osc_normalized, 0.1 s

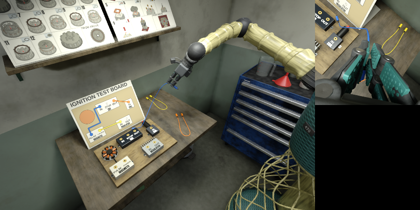R 769 -312 325, 52 -15 -84, -30 -95 -1, 6. Camera 735 532 803, 12 -79 -61, -99 -12 -3

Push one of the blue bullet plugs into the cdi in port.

[-0.024, -0.028, 0.157, -0.024, -0.075, -0.033, 1.00]
